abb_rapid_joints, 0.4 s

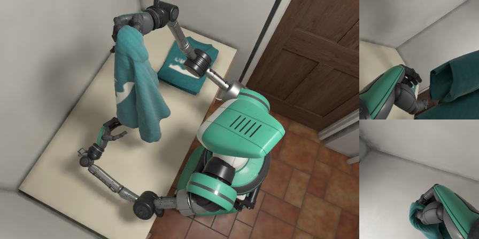R joints 117 6 -18 60 98 -55 93, 441 19 1649, -43 79 44, 88 48 0, 0, tips 14 40 124, 22 51 126, 2 49 126, -12 46 121, -28 87 110. L joints 62 30 -36 62 142 -88 14, 527 102 1064, -75 -65 13, -66 75 0, 44, tips 15 -17 124, 21 -76 125, 4 -77 125, -13 -77 122, -28 -79 109. Torso joints 213. Base. Camera 143 349 2187, 14 -33 -93, -90 -43 2
T_ROB_R: MoveAbsJ [117.5,6.1,-18.2,60.4,98.2,-55.2,93.0], vmax, fine, tool0;
T_ROB_R: g_MoveTo 0.0;
T_ROB_R: Set_thumb [14.2,39.9,124.4];
T_ROB_R: Set_index [22.1,51.5,125.9];
T_ROB_R: Set_middle [1.8,48.6,126.0];
T_ROB_R: Set_ring [-12.2,46.5,121.4];
T_ROB_R: Set_little [-27.7,87.4,109.8];
T_ROB_L: MoveAbsJ [61.8,30.5,-35.8,62.2,142.5,-88.3,13.9], vmax, fine, tool0;
T_ROB_L: g_MoveTo 44.1;
T_ROB_L: Set_thumb [15.2,-17.3,124.1];
T_ROB_L: Set_index [20.6,-76.1,125.3];
T_ROB_L: Set_middle [4.1,-76.7,125.1];
T_ROB_L: Set_ring [-12.6,-77.2,121.9];
T_ROB_L: Set_little [-27.7,-78.9,109.0];
Set_torso [213.3];
Set_base [0.0,0.0,0.0];

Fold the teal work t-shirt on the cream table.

T_ROB_R: MoveAbsJ [117.5,5.9,-17.9,60.5,98.8,-55.7,93.1], vmax, fine, tool0;
T_ROB_R: Set_thumb [20.1,76.6,104.5];
T_ROB_R: Set_index [18.9,29.4,114.8];
T_ROB_R: Set_middle [5.7,36.1,118.5];
T_ROB_R: Set_ring [-12.3,46.7,121.5];
T_ROB_R: Set_little [-27.4,88.8,109.2];
T_ROB_L: MoveAbsJ [62.6,29.7,-36.3,61.1,142.6,-91.1,14.0], vmax, fine, tool0;
T_ROB_L: g_MoveTo 44.2;
T_ROB_L: Set_thumb [15.4,-17.2,124.2];
T_ROB_L: Set_middle [4.1,-76.8,125.1];
T_ROB_L: Set_ring [-12.6,-77.0,121.9];
T_ROB_L: Set_little [-27.6,-78.8,109.0];
